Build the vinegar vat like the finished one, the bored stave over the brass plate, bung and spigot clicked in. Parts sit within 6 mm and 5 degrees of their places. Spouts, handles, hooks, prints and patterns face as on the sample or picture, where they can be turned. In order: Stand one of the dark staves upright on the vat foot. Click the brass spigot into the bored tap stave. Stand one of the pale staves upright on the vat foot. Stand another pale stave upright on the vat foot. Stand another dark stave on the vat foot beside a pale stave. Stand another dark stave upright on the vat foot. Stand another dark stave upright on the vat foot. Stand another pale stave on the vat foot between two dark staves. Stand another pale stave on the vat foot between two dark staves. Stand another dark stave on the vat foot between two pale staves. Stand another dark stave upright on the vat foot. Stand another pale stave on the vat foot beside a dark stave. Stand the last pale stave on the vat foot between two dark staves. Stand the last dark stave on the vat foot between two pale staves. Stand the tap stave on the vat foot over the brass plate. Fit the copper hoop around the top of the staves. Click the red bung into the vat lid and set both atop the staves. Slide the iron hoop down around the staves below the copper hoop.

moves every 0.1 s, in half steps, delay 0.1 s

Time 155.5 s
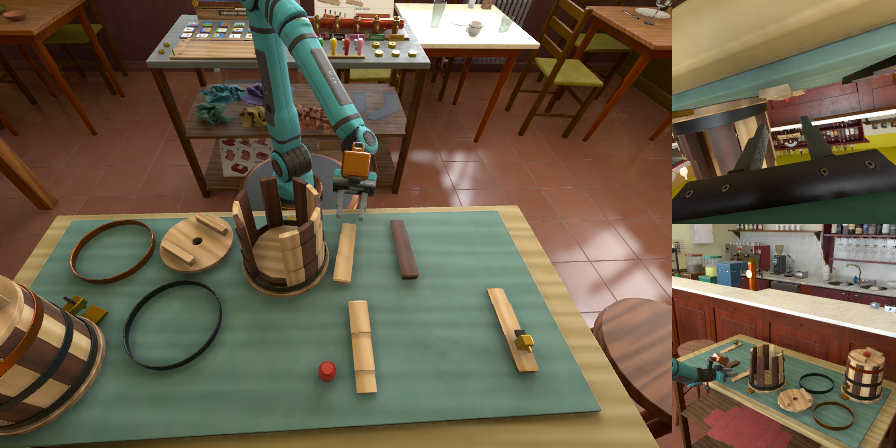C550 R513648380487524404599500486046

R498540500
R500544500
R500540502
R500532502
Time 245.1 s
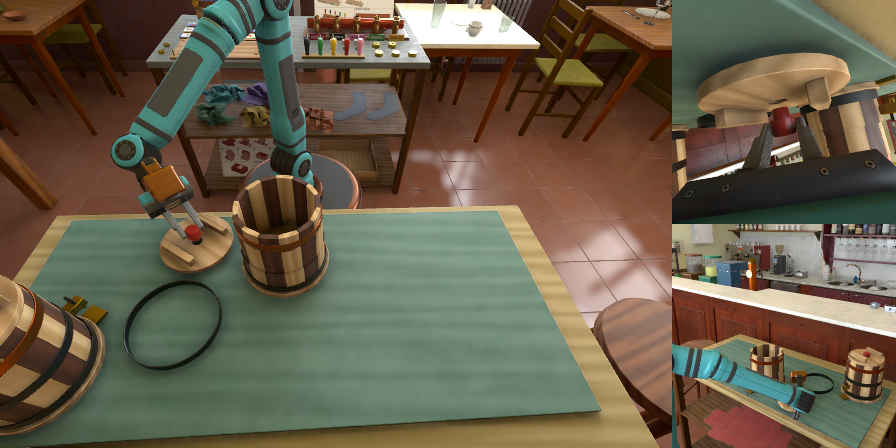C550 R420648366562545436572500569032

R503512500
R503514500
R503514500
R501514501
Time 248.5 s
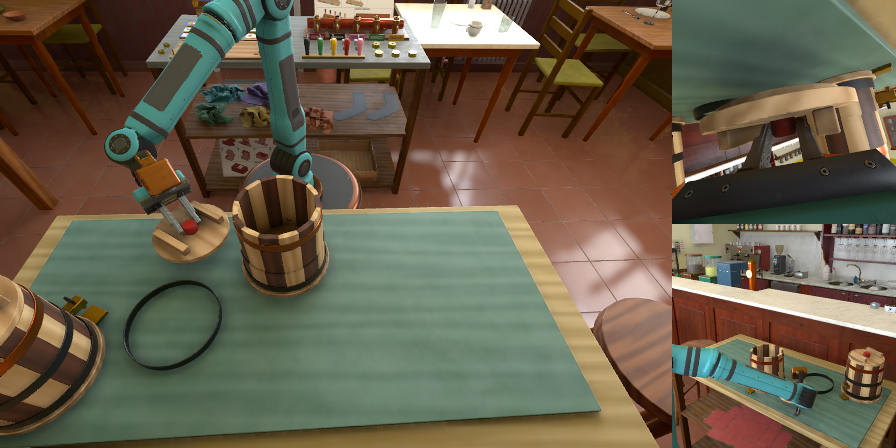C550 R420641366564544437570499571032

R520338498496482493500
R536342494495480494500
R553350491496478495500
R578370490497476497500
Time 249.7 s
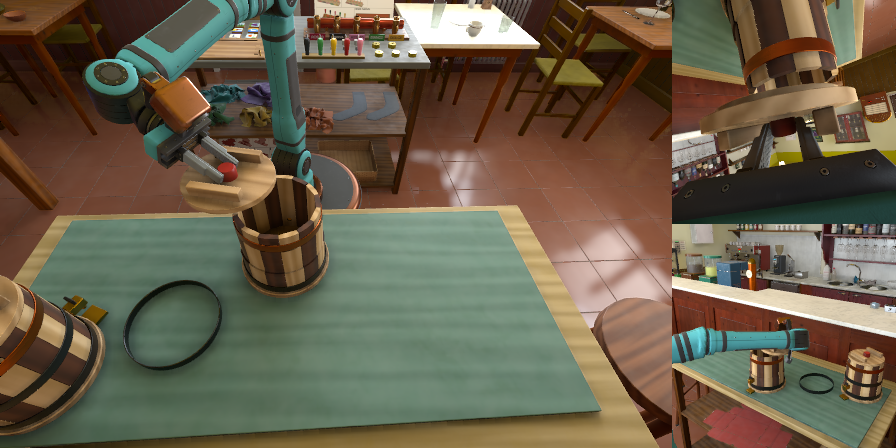C550 R457595360582542462542499591032

R602526489502486504500
R568530492501490502500
R537532497
R515528499
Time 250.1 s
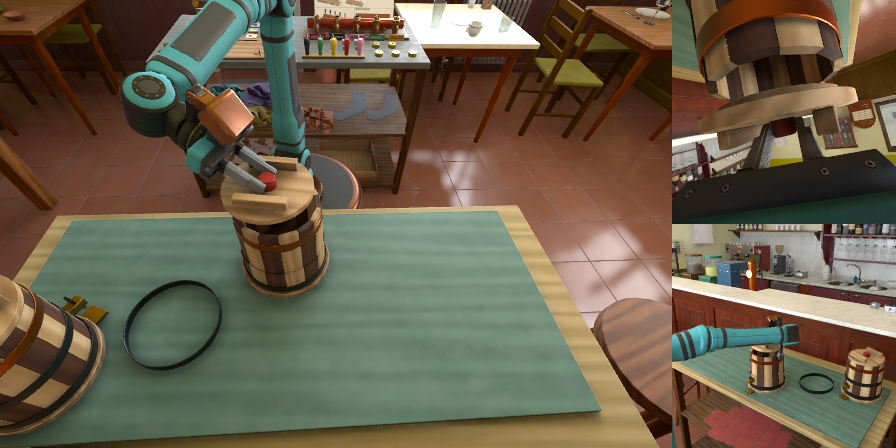C550 R474599357584545470534499594032

R504520501
R501510502
hold
hold
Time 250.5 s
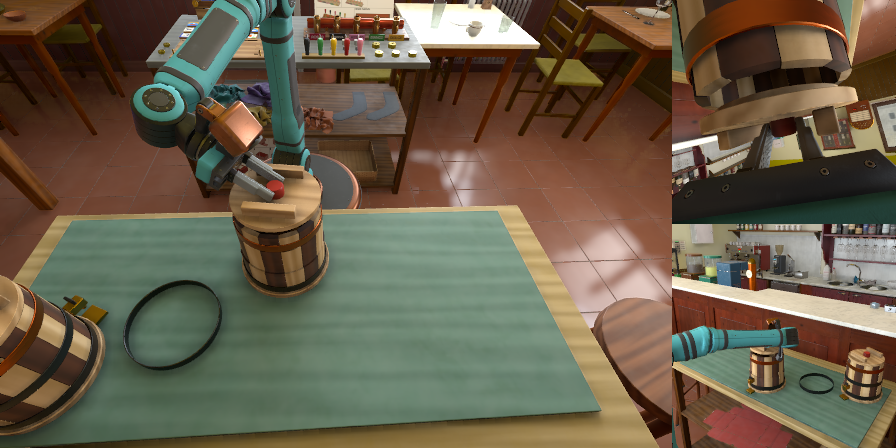C550 R476603357585544471533499594032

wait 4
R499498503
hold
hold
R499496503497500499500
R501498502497500497500
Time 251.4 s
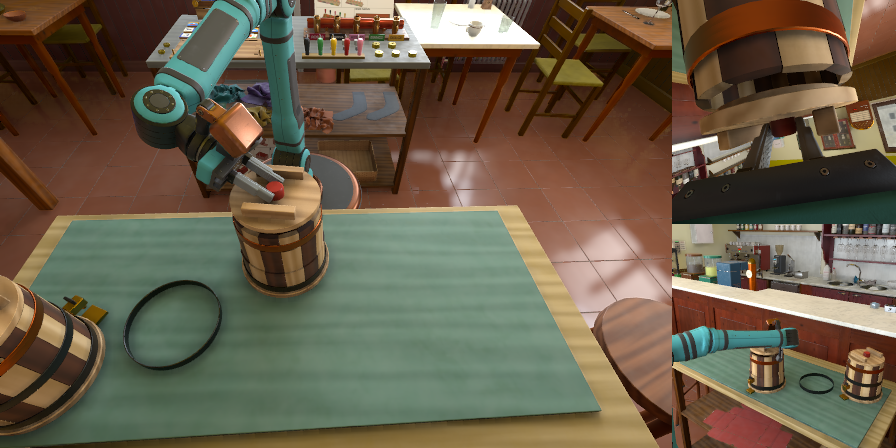C550 R476603357585544471533499594032

R501500502494500494500
R503502501494502494500
R503504501494502494500
R501506502
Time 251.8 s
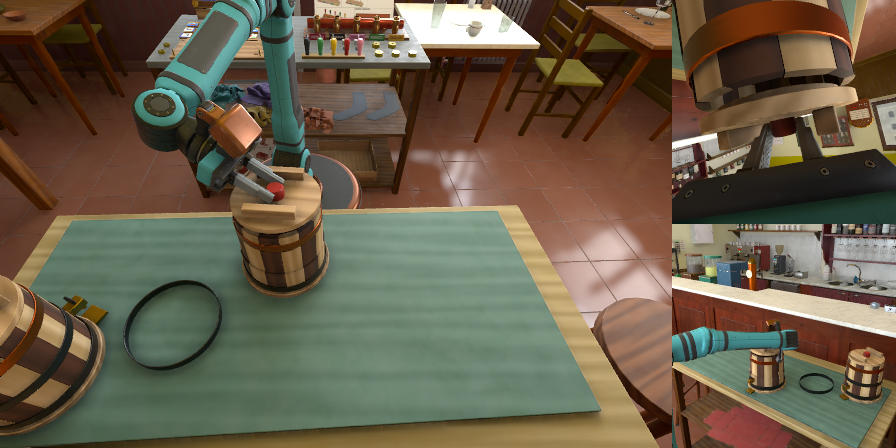C550 R476604357586542469533501594032

R499506503
R497504503
R496502506
R496500508
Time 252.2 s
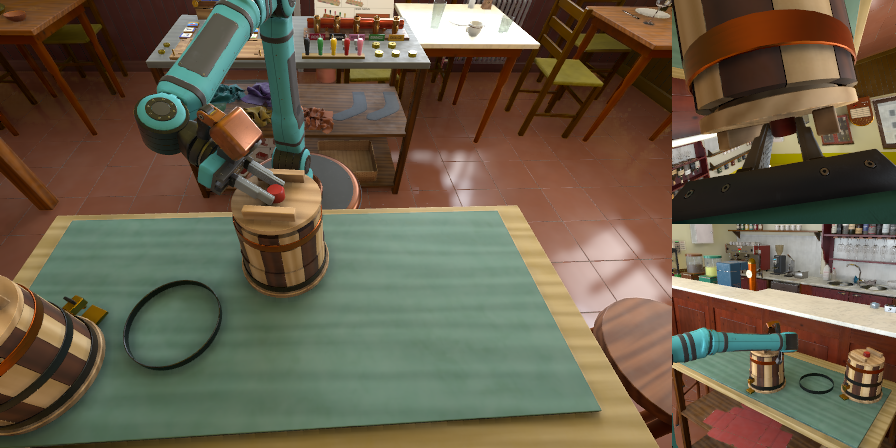C550 R476605357586540468534502594032

R496500508
R498502505501500502500
R499504503503500503500
R501506502
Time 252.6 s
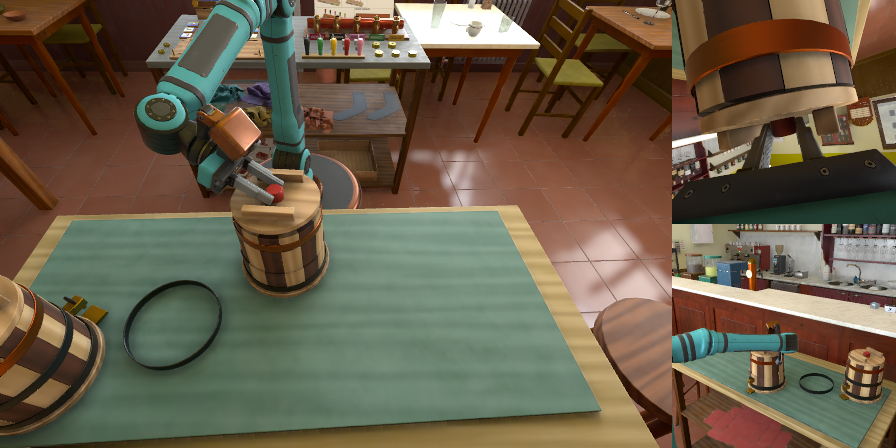C550 R475606358586540468534502594032

R501506502504500505500
R503506501504500505500
R503504501
hold
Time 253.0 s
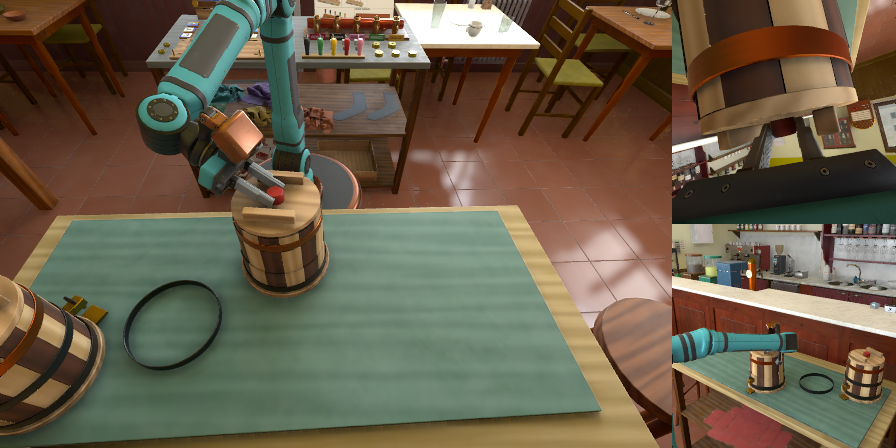C550 R475607358585543469534500594032

hold
hold
R499500503500500500514
hold
hold
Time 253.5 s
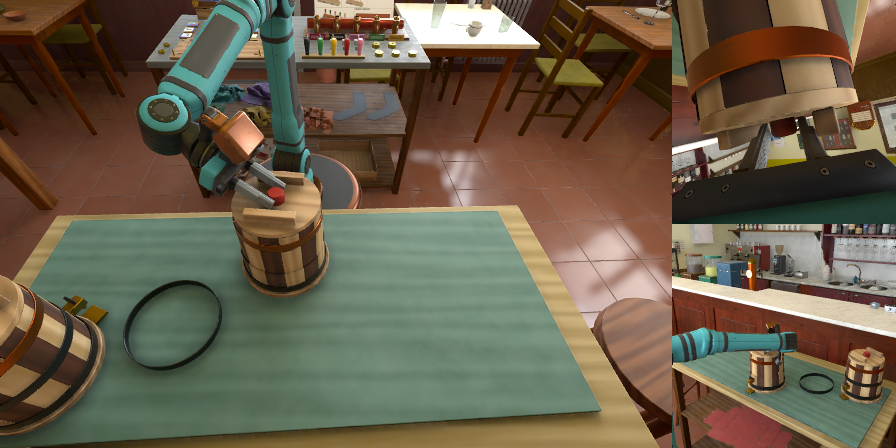C550 R475607357585544469534500594046

R501498502
R501492502
R501484502
R501468502
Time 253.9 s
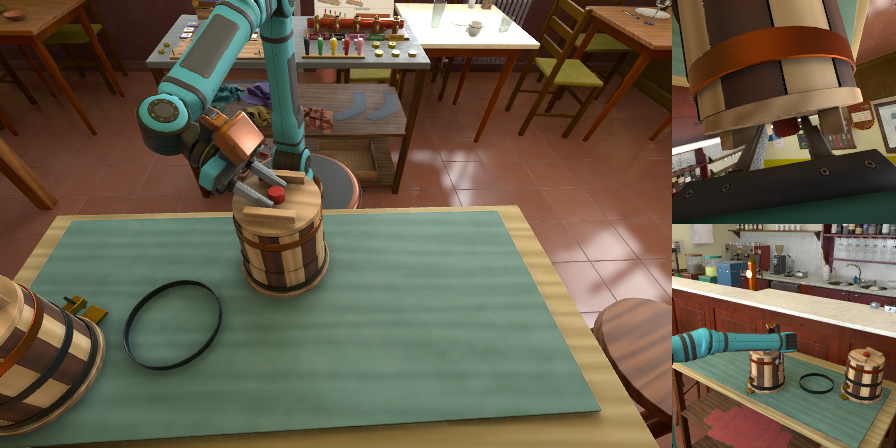C550 R475607357585544469534500594046

R501450502
R491442499501500504500
R476444492506502511500
R454458485510504522500
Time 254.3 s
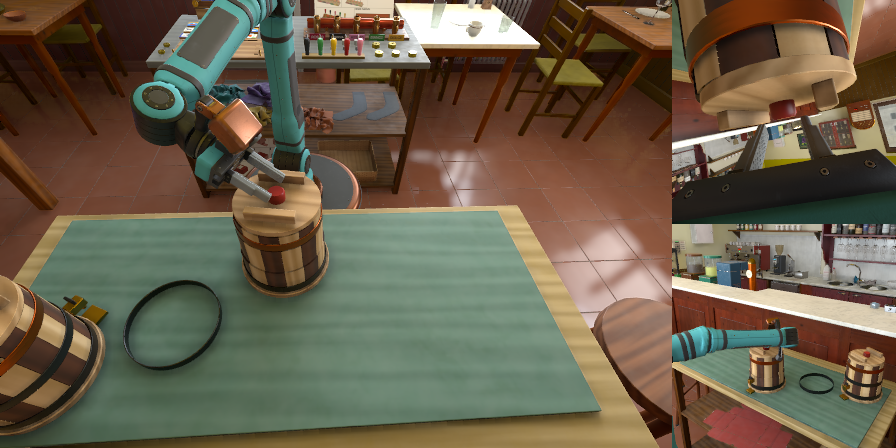C550 R475602357584544470534500594046

R434472475514504531500
R417490471516506539474
R406508465519506544500
R398524462521508548500
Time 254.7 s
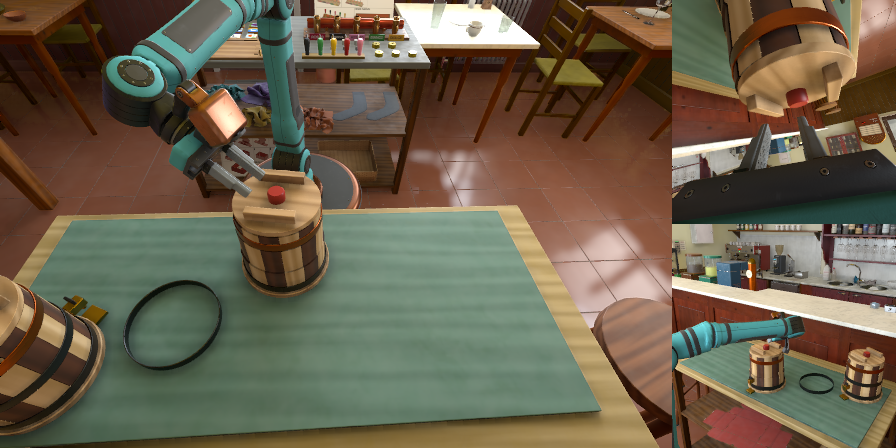C550 R465597354576559472536499593027

R394540460522508549500
R395556459523508551500
R400572459524508551500
R411588460522508551500
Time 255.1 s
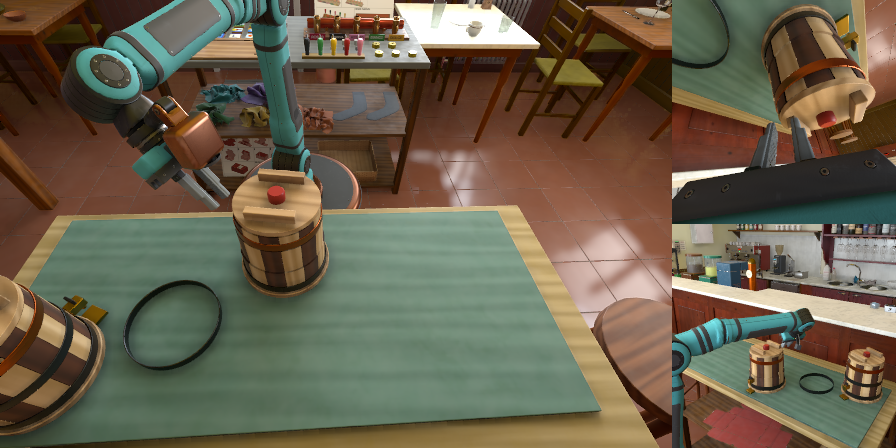C550 R450603347557579477540498592020

R422602463523506551500
R436612466522506552500
R446618470522506551500
R458620474523506551500
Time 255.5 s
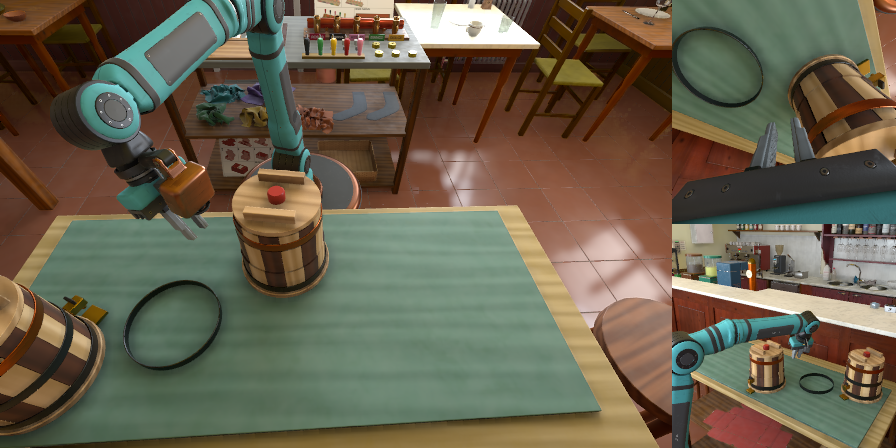C550 R438619341534593486544498590020

R466620477521506547500
R475614481520506544500
R481606485515504537500
R488590490511504528500
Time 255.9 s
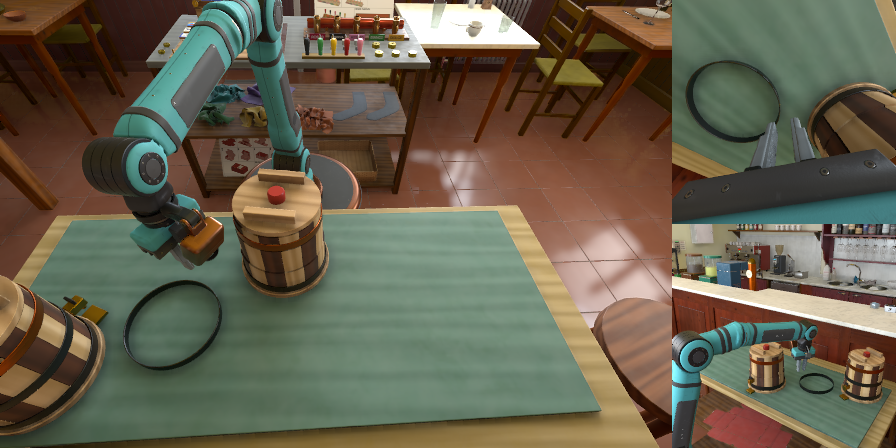C550 R433637338510599496547498588020

R494576497508502519500
R497556499
R498538501
R498522501
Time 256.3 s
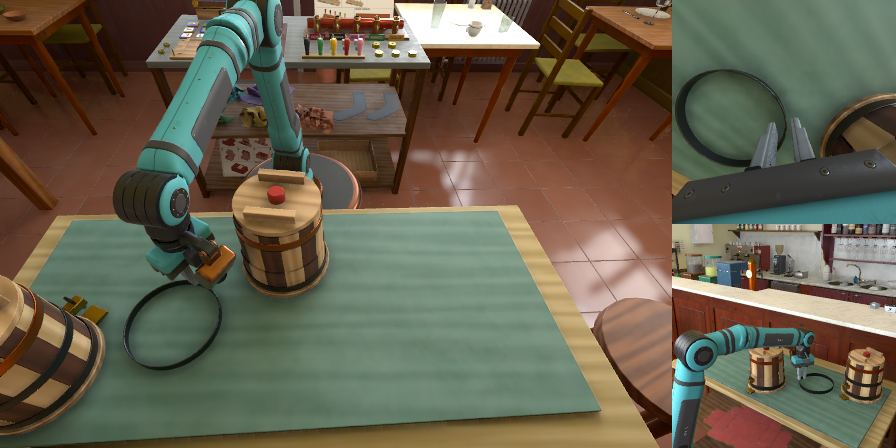C550 R432648337500600500549500587020

R499510503
hold
hold
hold
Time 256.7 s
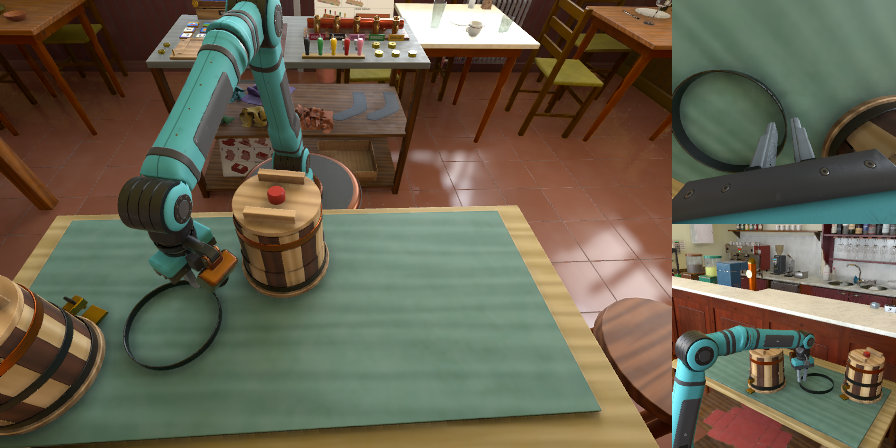C550 R432651337500600501549500587020

R501512502
R501526502
R502540503
R502544503
R502540503
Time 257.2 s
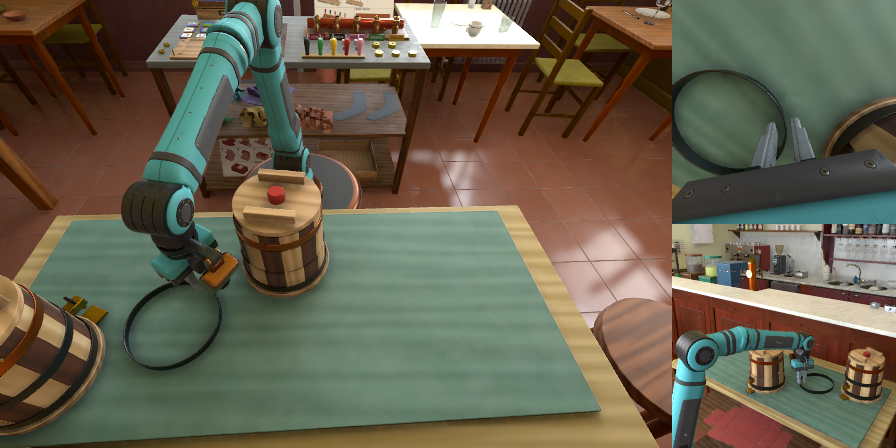C550 R432654337500600501549500587020

R501532502
R499522503
R499514503
hold
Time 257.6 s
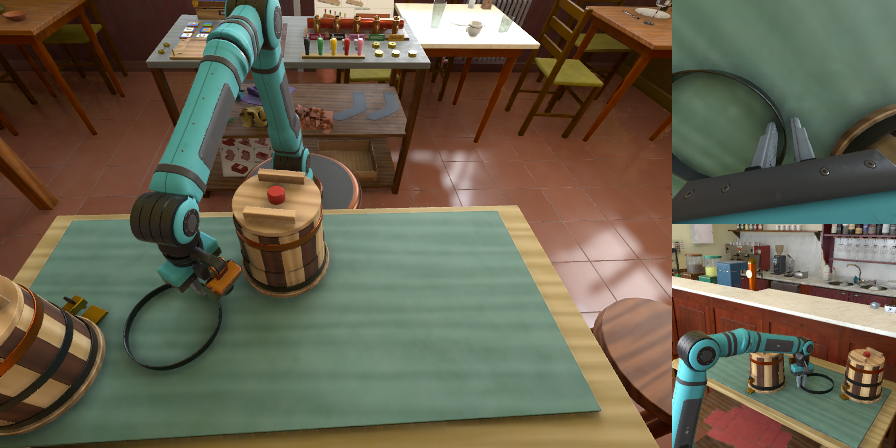C550 R432660337500600501549499587020

hold
hold
R501498502497500499480
hold
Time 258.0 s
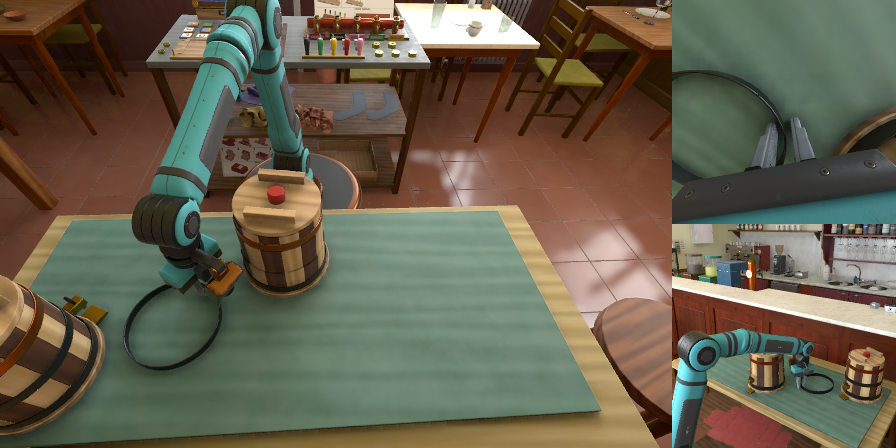C550 R432661337500600501549500587020

hold
R499496503500500500500
R498494501
R498488501
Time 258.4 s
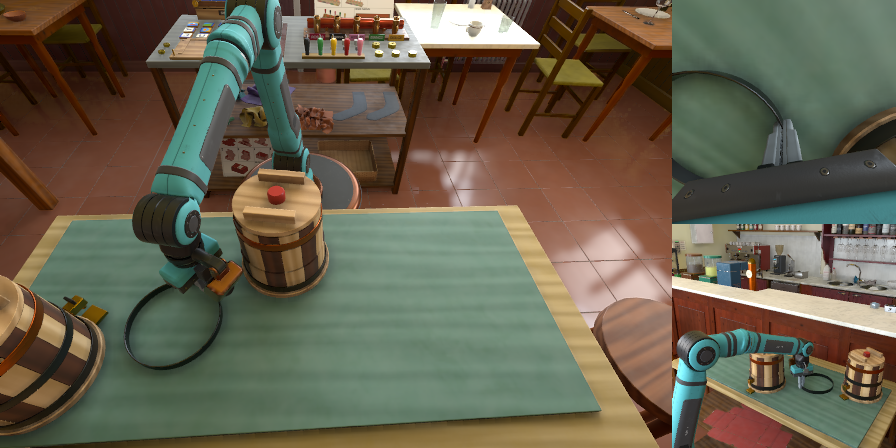C550 R432661337500600500549500587001

R498478501
R499464503
R501436502497502499500
R502398503495506498500
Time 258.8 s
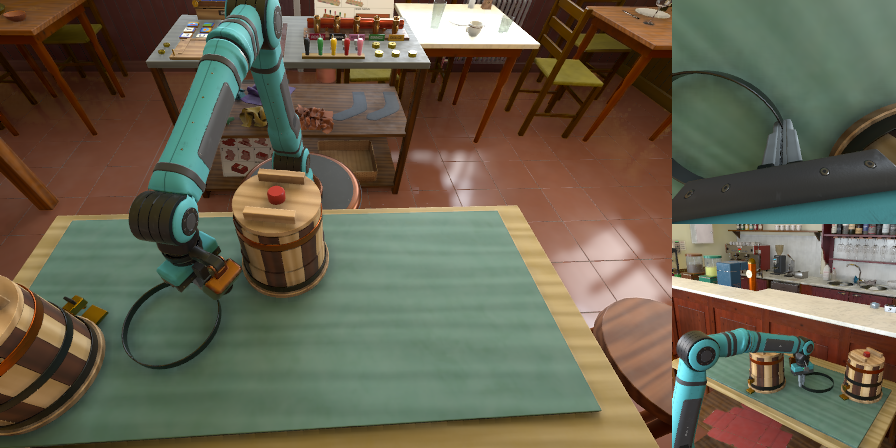C550 R432658337500600500549500587001

R505366509490510499500
R510346513486512496500
R519342524483514498500
R530344533480514498500
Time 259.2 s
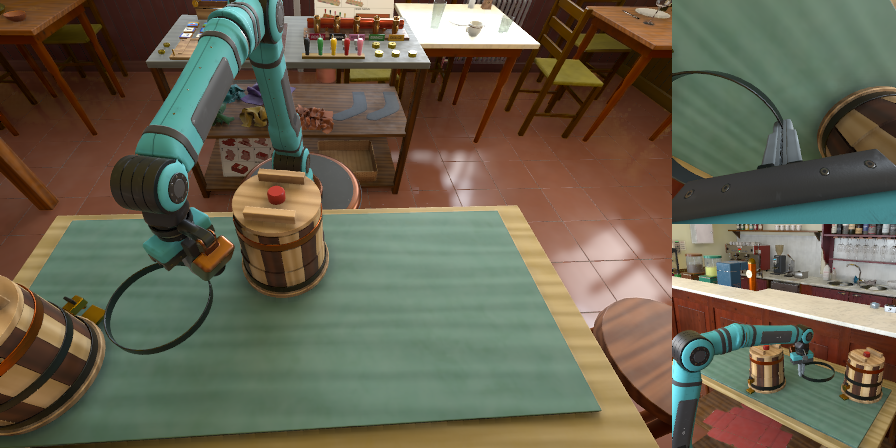C550 R433643337501600497552502585001

R544350543477512501500
R555358555476510504500
R566366564475508505500
R577378571476506507500
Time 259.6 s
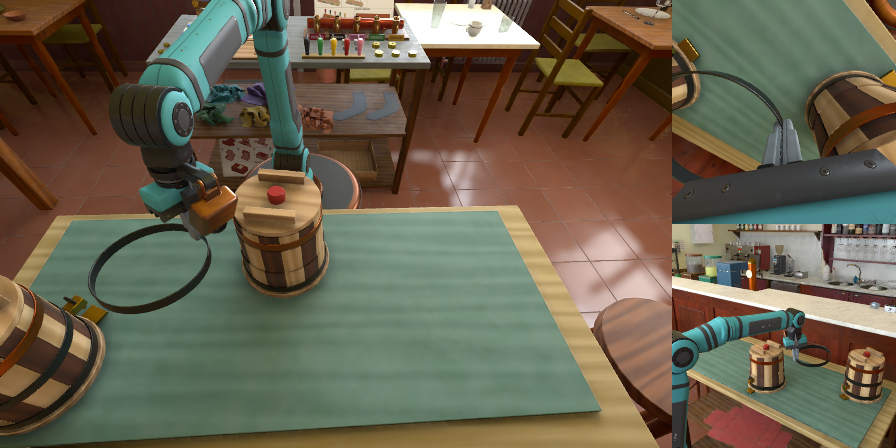C550 R439618344500599485558512581001

R589396579477504509500
R604416582480500510500
R615438589482496513500
R622456591485494514500
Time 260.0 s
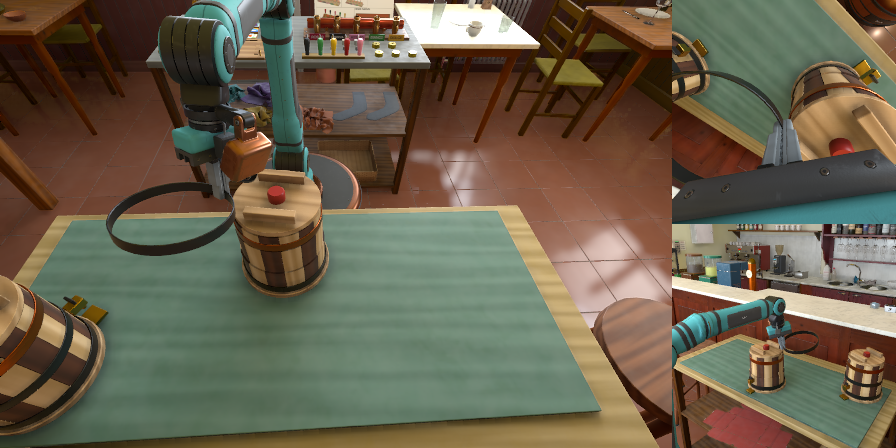C550 R453603355495596474559524577001

R626472591488492514500
R628486592492490513500
R628498593495488513500
R630508592496488512500
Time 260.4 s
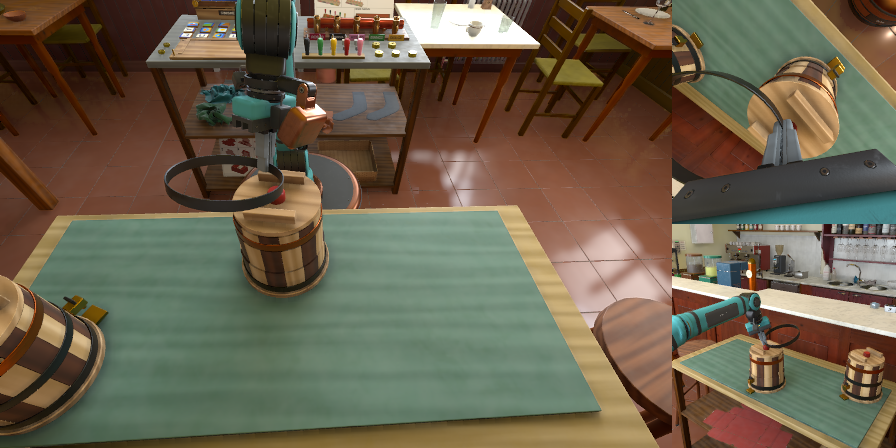C550 R472599368489594468553533578001

R630516594499486513500
R630524592502486511500
R631528591503486510500
R631534591507488508500
